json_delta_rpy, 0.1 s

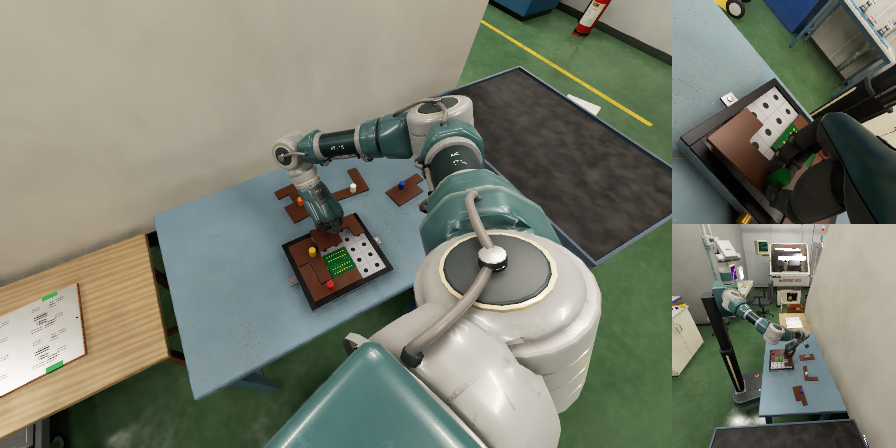R 407 -315 71, -3 6 -100, -100 2 3, 10, tips 16 32 124, 24 57 126, 6 57 125, -10 43 56, -22 42 51. Base. Head -44 58. Camera 103 -53 725, 38 -36 -85, -69 -72 0

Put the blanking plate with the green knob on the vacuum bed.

{"arm": {"position": {"x": -0.1, "y": 0.4, "z": -2.6}, "rotation": {"roll": 0.0, "pitch": 0.0, "yaw": -0.2}, "grip": 0.00, "middle": {"middle_x": 0.2, "middle_y": 1.3, "middle_z": 0.4}}}
